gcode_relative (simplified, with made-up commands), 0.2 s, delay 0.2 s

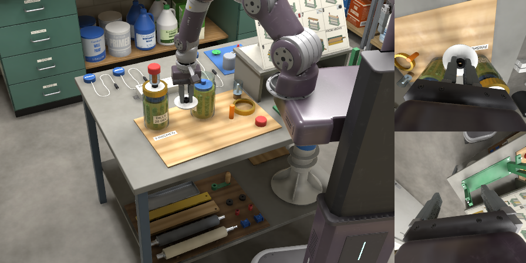R 403 -292 1143, 0 0 -100, 0 100 0, 94. L 379 432 928, 0 0 -100, 0 100 0, 20. Base. Camera -970 608 1879, 77 -12 -63, -14 -99 2

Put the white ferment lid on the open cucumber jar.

T2 G91 G1 X31.3 Y-22.0 Z20.8 A0.2 B0.1 C0.0 S12.1
